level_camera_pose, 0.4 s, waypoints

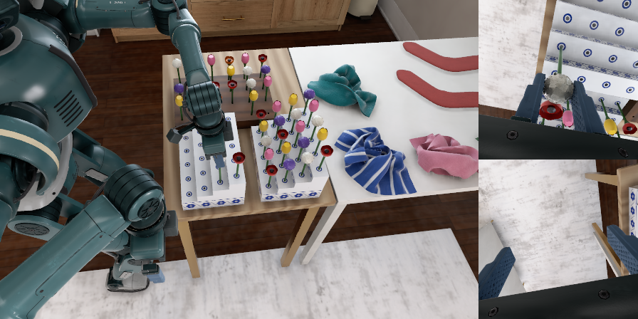R -129 627 223, 0 100 0, -12 0 99, 110. L -26 713 485, 14 99 1, -13 1 99, 31. Base. Camera 945, 3 83 56, 100 -3 0
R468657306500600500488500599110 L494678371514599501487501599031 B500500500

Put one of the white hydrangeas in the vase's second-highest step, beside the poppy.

L494681371514599501487501599022
